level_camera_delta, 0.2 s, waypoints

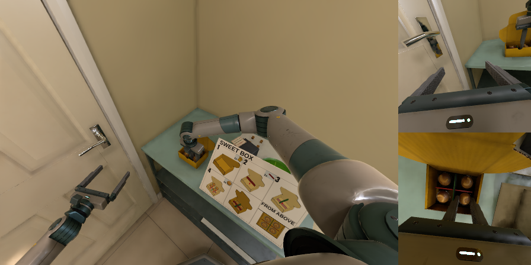R -22 714 526, 10 98 14, 79 0 -61, 34. L -408 624 382, 16 18 97, 98 11 -18, 128. Base. Camera 755, 0 69 72, 100 0 0

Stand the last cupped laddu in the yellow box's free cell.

R500507500500500500504 L500500500500500500500 B500500500
